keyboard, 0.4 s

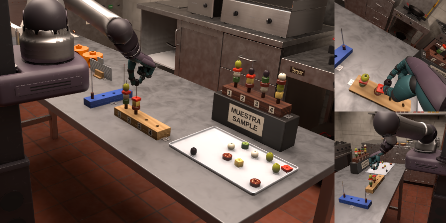R -81 499 1366, -14 98 16, 75 0 66, 6, tips 15 32 124, 16 61 125, 7 45 63, -10 43 56, -22 42 51. Base. Camera 657, 2 41 91, 100 -5 0

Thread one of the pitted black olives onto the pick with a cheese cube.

> f29 s1 x6
